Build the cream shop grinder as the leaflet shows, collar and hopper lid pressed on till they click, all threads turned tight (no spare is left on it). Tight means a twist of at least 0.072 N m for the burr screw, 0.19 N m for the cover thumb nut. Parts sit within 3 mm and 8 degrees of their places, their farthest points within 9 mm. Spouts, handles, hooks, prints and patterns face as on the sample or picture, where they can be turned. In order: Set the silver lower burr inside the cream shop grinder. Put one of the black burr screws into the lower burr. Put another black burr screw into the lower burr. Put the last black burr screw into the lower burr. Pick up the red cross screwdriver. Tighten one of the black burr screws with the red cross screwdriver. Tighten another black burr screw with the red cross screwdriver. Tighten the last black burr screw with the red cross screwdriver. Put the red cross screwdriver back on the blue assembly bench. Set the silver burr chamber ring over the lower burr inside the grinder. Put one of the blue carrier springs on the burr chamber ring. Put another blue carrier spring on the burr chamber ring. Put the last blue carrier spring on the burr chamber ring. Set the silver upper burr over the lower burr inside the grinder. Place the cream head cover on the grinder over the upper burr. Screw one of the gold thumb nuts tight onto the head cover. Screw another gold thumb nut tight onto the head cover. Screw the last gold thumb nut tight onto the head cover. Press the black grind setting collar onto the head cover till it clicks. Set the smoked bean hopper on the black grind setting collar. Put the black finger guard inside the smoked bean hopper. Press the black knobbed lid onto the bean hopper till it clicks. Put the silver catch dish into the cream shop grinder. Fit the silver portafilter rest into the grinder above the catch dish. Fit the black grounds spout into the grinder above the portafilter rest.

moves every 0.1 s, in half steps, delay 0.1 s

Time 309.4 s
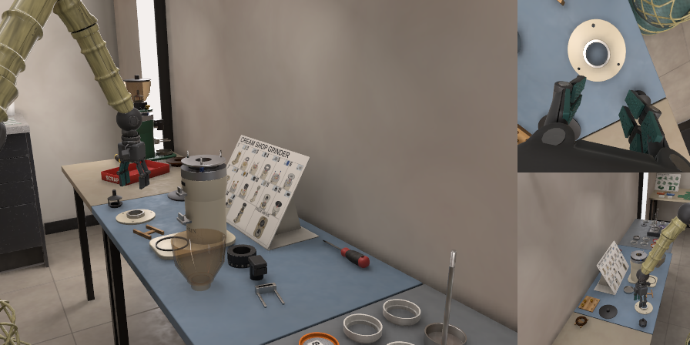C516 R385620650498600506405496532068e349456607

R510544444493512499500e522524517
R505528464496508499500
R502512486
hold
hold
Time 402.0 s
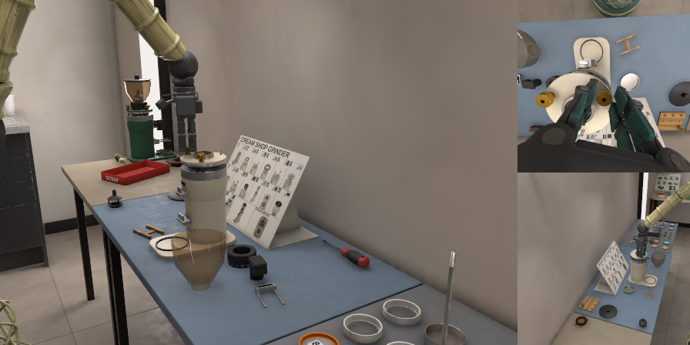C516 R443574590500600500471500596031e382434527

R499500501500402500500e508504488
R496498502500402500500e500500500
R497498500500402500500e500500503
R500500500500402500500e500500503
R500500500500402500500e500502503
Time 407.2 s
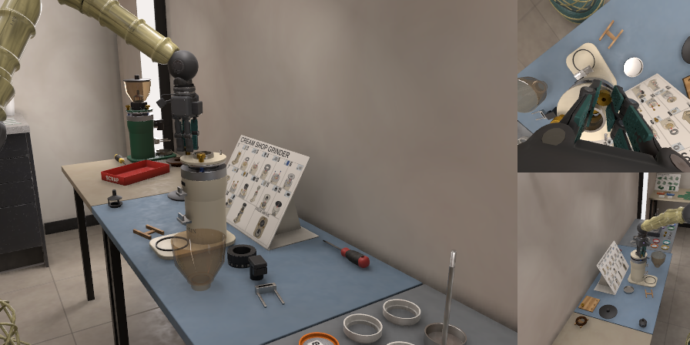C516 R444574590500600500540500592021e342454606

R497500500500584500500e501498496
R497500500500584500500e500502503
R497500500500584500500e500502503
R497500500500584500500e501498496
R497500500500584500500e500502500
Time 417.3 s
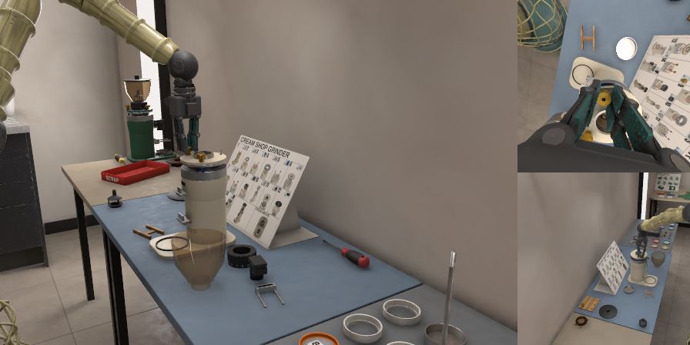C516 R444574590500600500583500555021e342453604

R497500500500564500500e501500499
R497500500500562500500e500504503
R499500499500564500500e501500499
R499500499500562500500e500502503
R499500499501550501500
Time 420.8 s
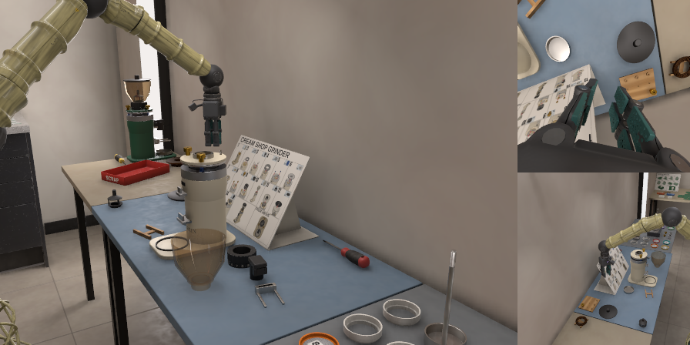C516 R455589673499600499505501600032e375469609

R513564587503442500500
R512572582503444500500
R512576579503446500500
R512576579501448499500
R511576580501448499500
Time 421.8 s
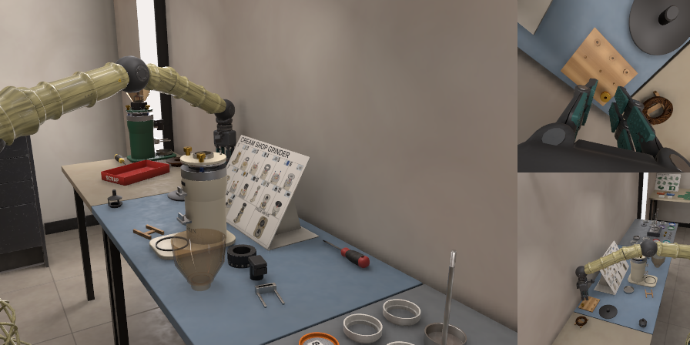C516 R462626719499600498416500554032e396528627

R501516517503488500500
R499506504
R499500501
hold
hold
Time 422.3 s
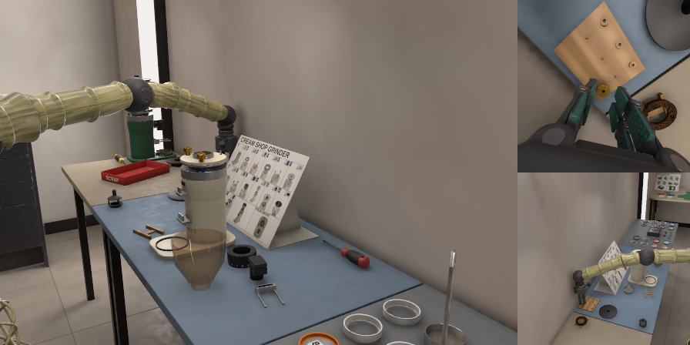C516 R463631723499600499410499544032e397540629

R500504500
R500510500
R499520501
R499526501
R499528499
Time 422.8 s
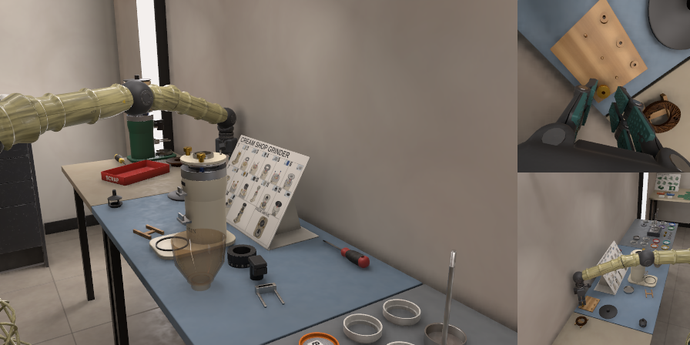C516 R463634724499600500410499544032e397543629

R499526499
R500516500
R500510500
hold
hold
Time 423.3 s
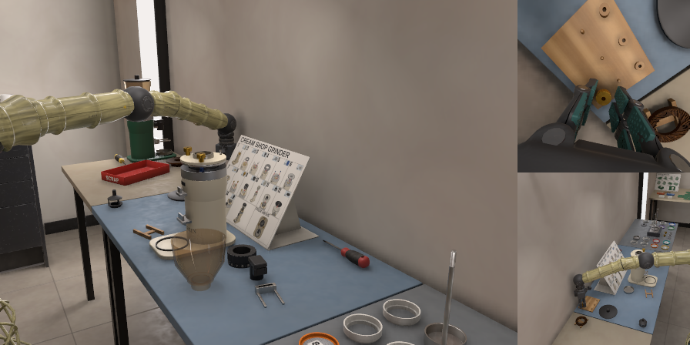C516 R463639723499600500410499544032e397548629

R499498501501498499468
hold
R499498499500500500500
hold
hold
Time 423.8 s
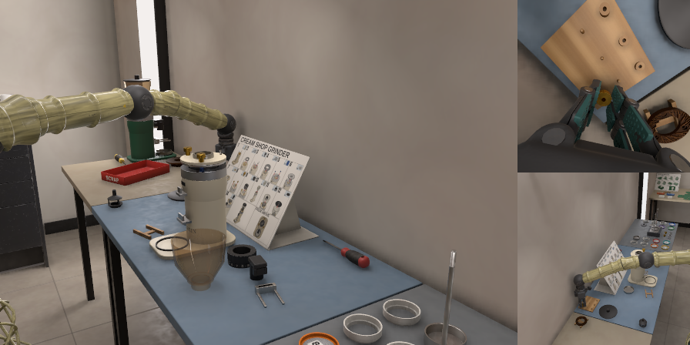C516 R463639723499600500410499544021e397547629

hold
R499494501
R499486501
R500472500
R499460499
R499462499
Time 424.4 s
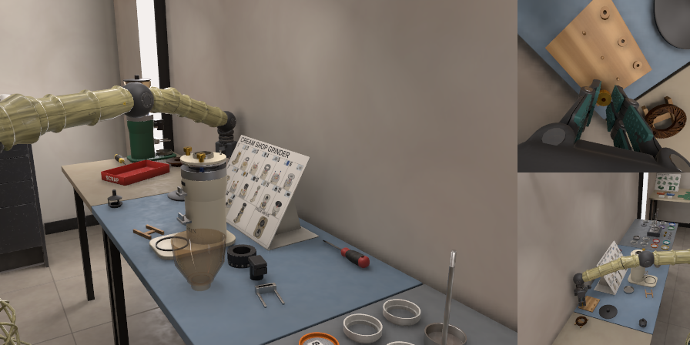C516 R463635724499600500410499544021e397544629

R499472499
R500486500
hold
hold
hold
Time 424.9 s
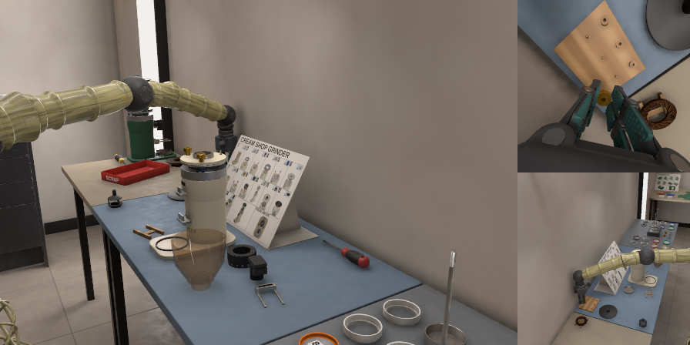C516 R463630723499600500410499544021e397540628

R495486487500494500500
R493472472500486500500
R489448452500474500500
R484436434500464500500
R482426424500460500500
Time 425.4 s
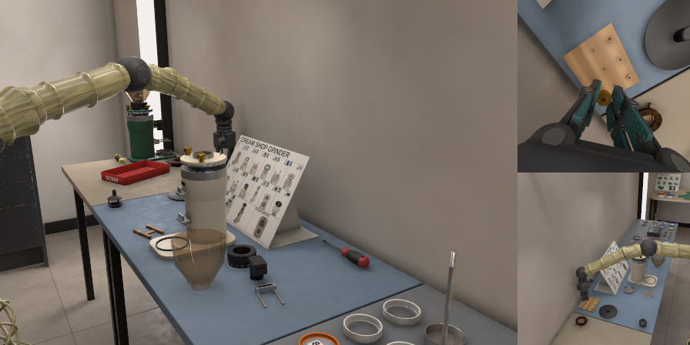C516 R461623716500600500405499530021e397524626

R485422419499458501500
R488420418497456500500
R488422418497456500500
R489422417499456501500
R492420417499454501500
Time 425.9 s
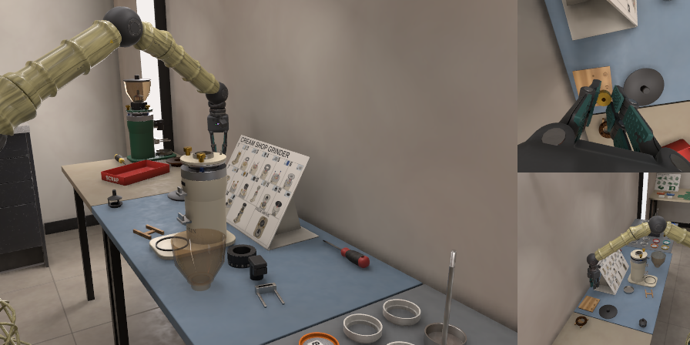C516 R457603693500600501401500490021e397488609

R493420418497454500500e505420420
R495424417497454500500e503426416
R497432414499454501500e511434410
R498440407499450501500e518440400
R501452398499446501500
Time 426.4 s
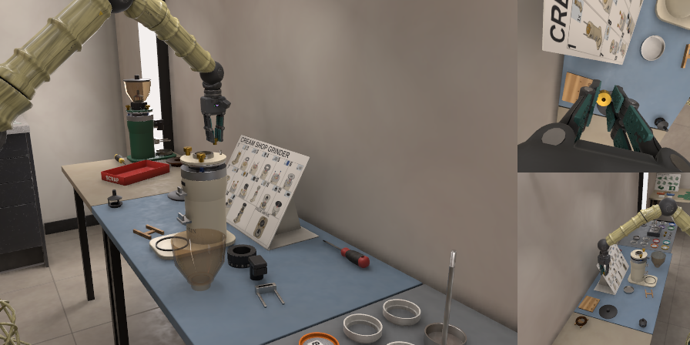C516 R456583670500600501415500448021e399465585

R503462395497442500500
R508466393497442500500
R509468392497442500500
R512468392499442501500
R515468392499442501500
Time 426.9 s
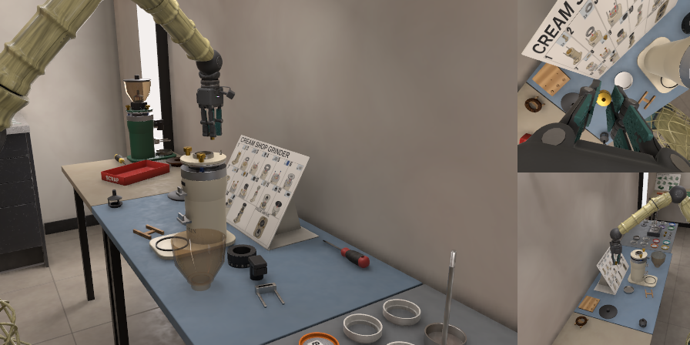C516 R457573644500600500450500413021e406454553

R516468393497442500500
R519468393497442500500
R522472393497442500500
R525478395500444500500
R523488421500456500500
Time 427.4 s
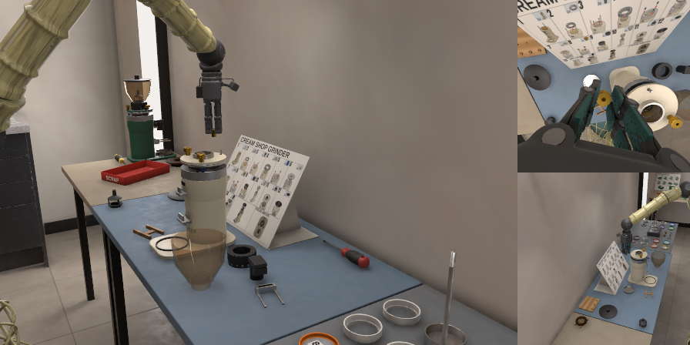C516 R462564611499600501510501400021e413455517

R516496450497472500500
R512500463496478499500e493496480
R510498466497480500500e454454523
R507494463499480499500e436436547
R508494464499480499500e441448541
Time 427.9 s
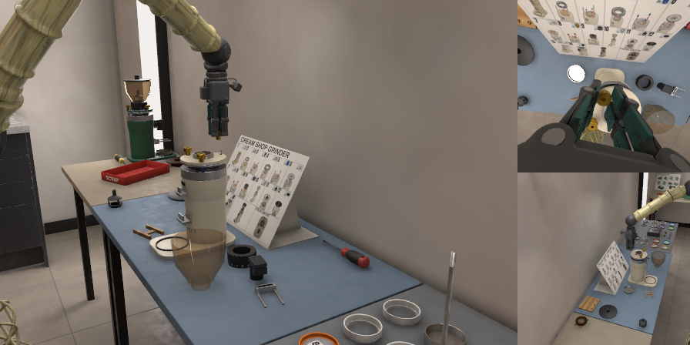C516 R466564597499600500536501407021e411454505

R511498461500480500500e453462531
R513500468500484500500e468474520
Re486488509
hold
R499498501
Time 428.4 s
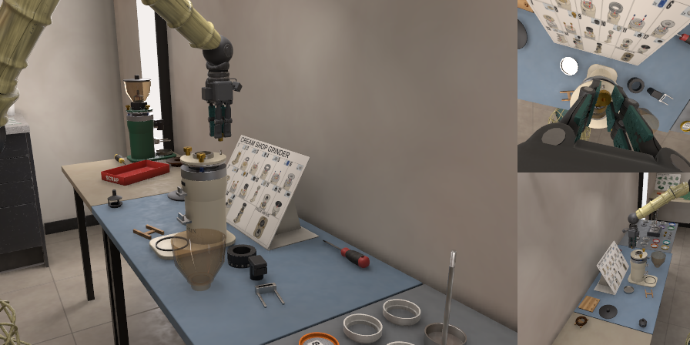C516 R468564590499600500548501412021e400445512

hold
R500502500
R497506503
R496512504
R496518504
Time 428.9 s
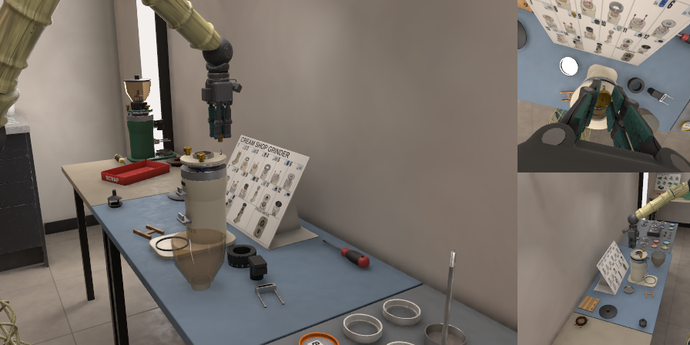C516 R468565591499600500548500412021e401445512

R496522504
R496522504
R496520504
R497516503
R499512501
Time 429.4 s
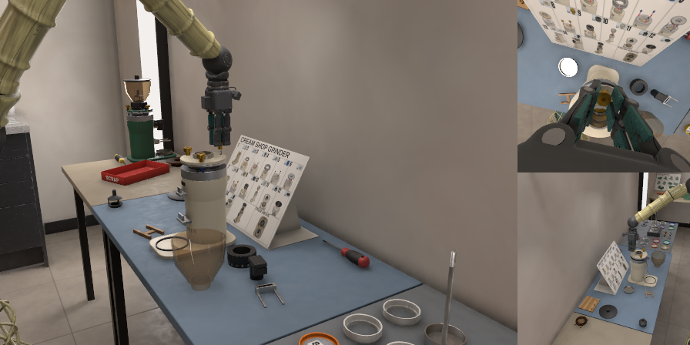C516 R467571592499600500548500412021e403447514

R499514501
R500518500
R500520500
hold
hold
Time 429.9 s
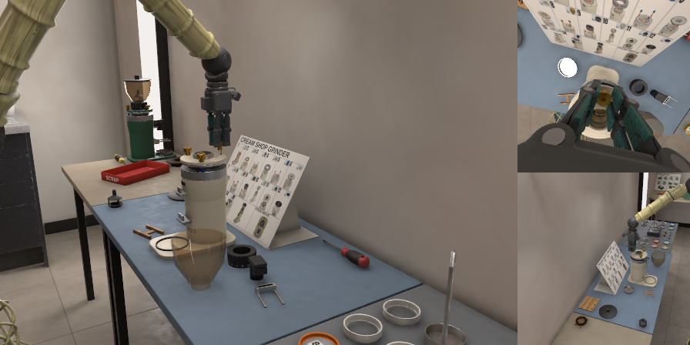C516 R467571592500600500548500412021e403447515

R500518500
R500512500
R499506499501498501500
R499496499
R500484497
R500474497500498500500
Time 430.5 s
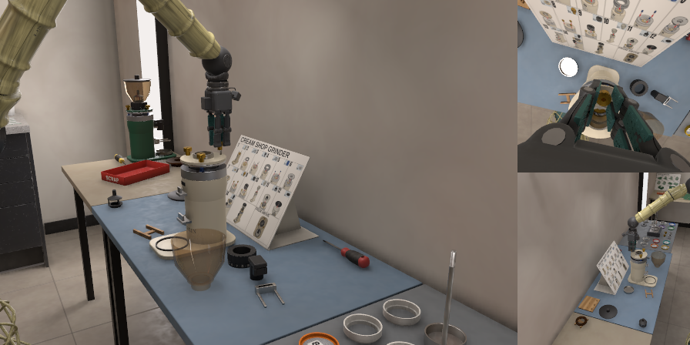C516 R467570592499600500548501412021e403447514

R498470496
R500472494500498500500
R501480496500498500500e487490499
R501488499500498500500e488490508
hold
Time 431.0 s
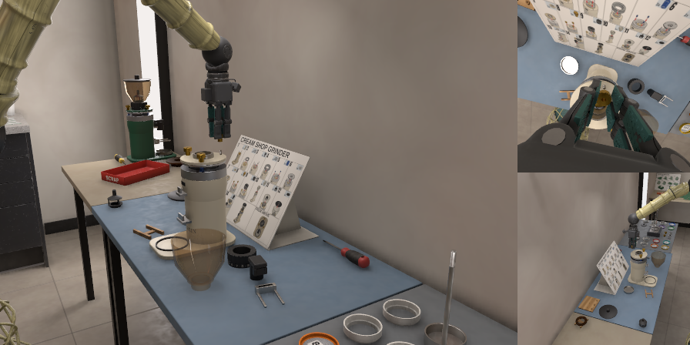C516 R468564590499600501550501413021e401445511

hold
hold
R499504499
R499508499
R499516499500502497500
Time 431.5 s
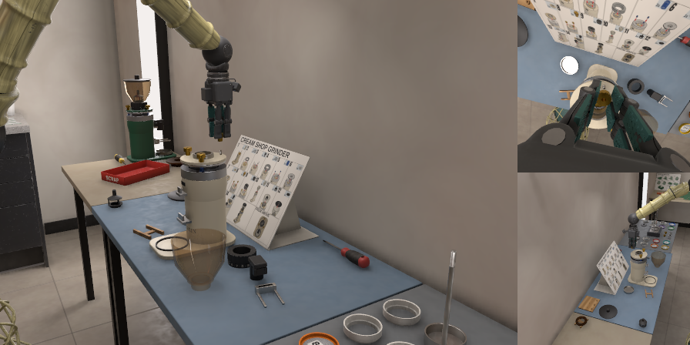C516 R468564590499600501550501414021e400445512

R499522499
R499524499500502500500
R499522499
R500518500
R499514501
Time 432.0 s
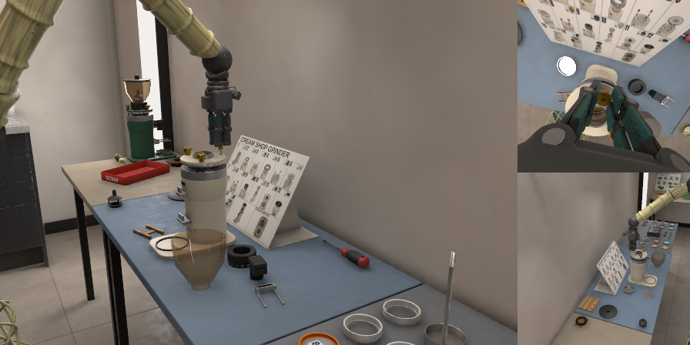C516 R468570590500600500549500413021e402446514

R499512501
R499512499
R499508499
R499504499
hold
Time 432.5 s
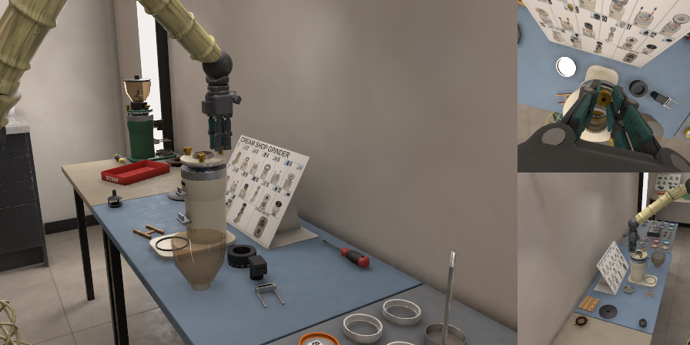C516 R468573590500600501549501413021e403447514

hold
R499502499500528500500
R499502499500558500500
R499502499499582499500e458470576
R499502499499602499500
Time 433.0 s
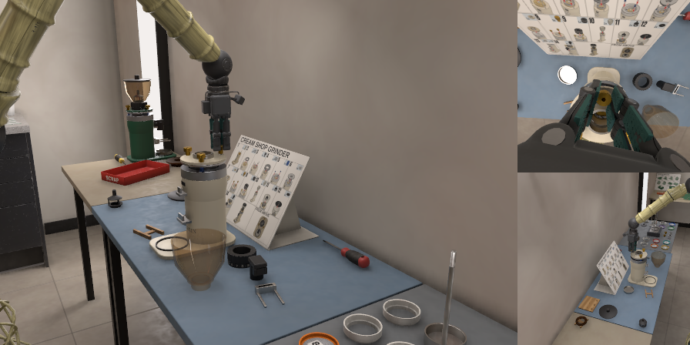C516 R468573590500600501522501402021e401445519

R499502499497612500500
R499502499497614500500e446482607
R497502497497614500500
R497502497497614500500
R497502497497614500500e450504611
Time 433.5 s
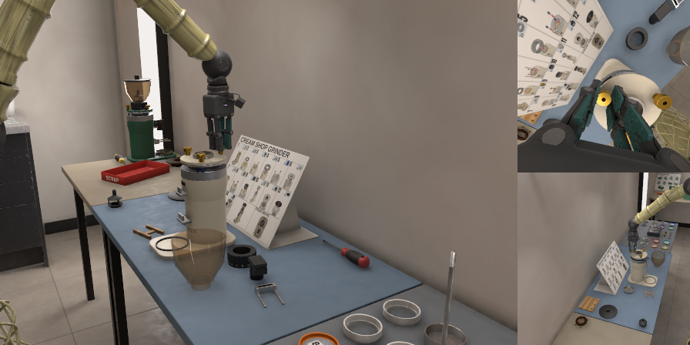C516 R468573590500600501425501433021e387439544

R499502499497614500500
R497502500497614500500
R497502500497614500500e457526610
R499502499497614503500
R497502500497614503500e465538604
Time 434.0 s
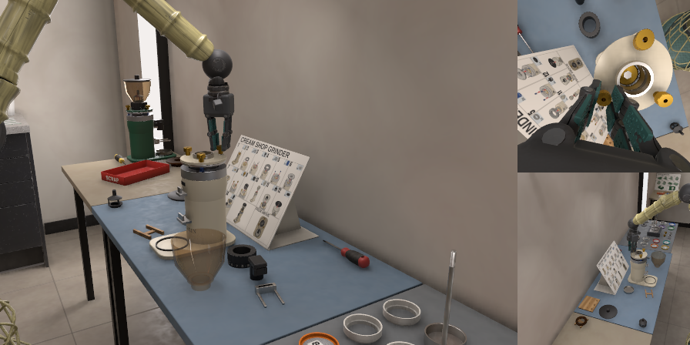C516 R468573590500600500406500535021e375441571

R499502499497614500500
R497502500497614500500e466548596
R497502500499614501500
R497502500499614501500e474556588
R499502499499614501500
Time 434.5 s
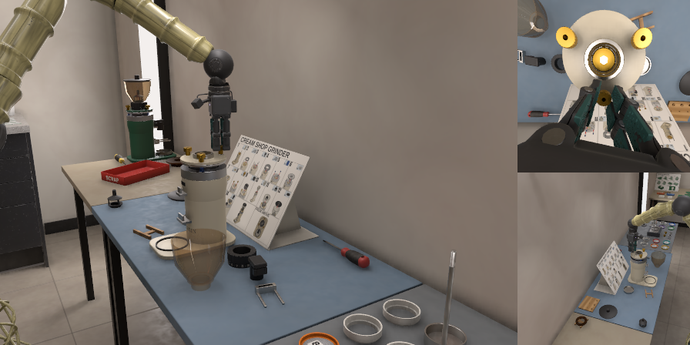C516 R468573590499600501487499599021e366452595

R497502500497614500500
R497502500497614500500e481562572
R497502500499614501500
R497502500499614501500e487564559
R499502499499614501500
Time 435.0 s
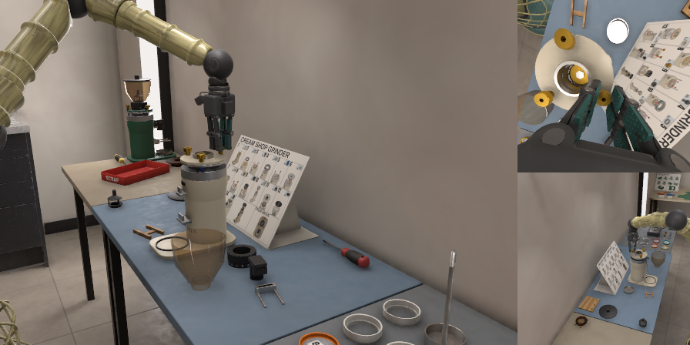C516 R468573590499600502581500559021e361467614

R497502500499612501500e491562551
R497502500499610501500
R497502500499608501500e493556540
R499502499499608501500
R499502499499608501500e496554534
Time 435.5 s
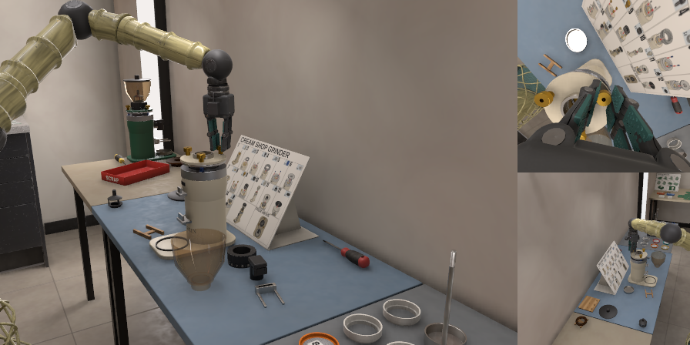C516 R468573590500600502591501459021e359482626

R499502499499610501500
R497502500499608501500e497554530
R497502500500606500500
R497502500500594500500e498542520
R499502499500576500500
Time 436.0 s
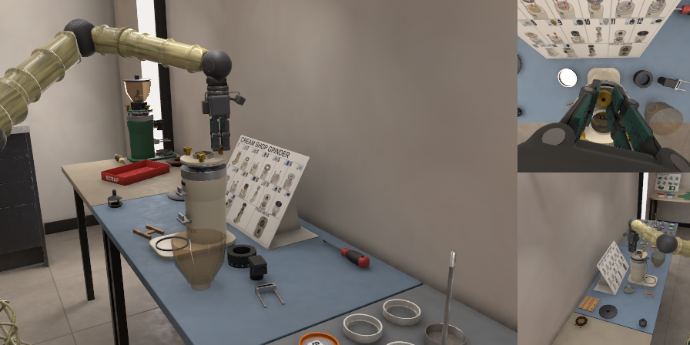C516 R468574590501600501514501401021e357495634

R499502499500552500500
R499502499500524500500
hold
hold
R499502499500500500510
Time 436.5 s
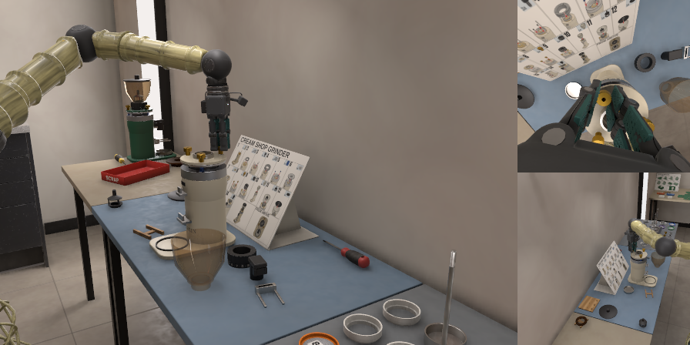C516 R468574590501600501483501401021e357500636

R499502499500498500500
R497500500499484501500e500498500
R499498501499462501500
R499498501500432500500e502476489
R500498500500408500500
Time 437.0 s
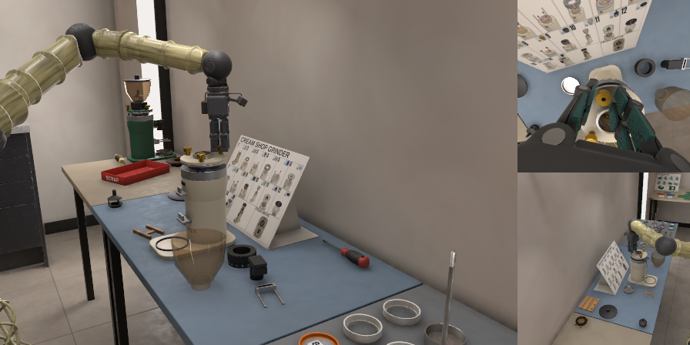C516 R468574590501600500505500400031e358499635

R499498499499398501500e502460480
R500498500500396500500
R499500501500394500500e502456474
R499498501500392500500
R500498500500392500500e504452469
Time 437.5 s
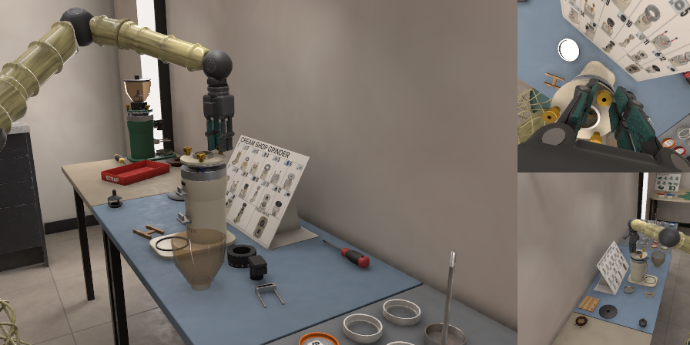C516 R468574590500600500586500449031e358487630

R499498499500394500500
R499498499500392500500e505450462
R499498501500390500500
R499498501500388500500e509446454
R500498500500388500500
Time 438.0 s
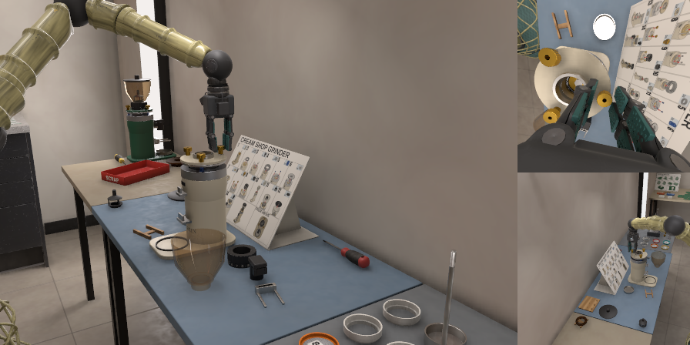C516 R468574590500600500587500549031e359473619

R499498499500388500500e514444443
R499498499500388500500
R499498499500390500500e519446434
R500498500500388500500e522448431
R500500500500388500500
